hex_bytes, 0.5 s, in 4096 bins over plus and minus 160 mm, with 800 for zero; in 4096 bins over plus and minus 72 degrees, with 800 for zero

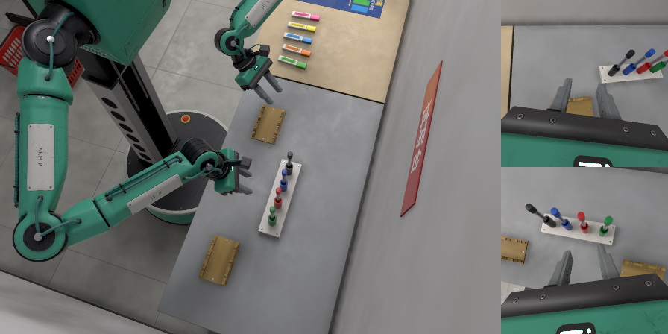R -57 1066 407, 50 87 0, 2 -1 -100, 40. L 22 1068 690, 59 70 -39, -55 0 -83, 40. Base. Camera 2142, -4 92 39, 100 4 0

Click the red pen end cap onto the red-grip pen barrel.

done
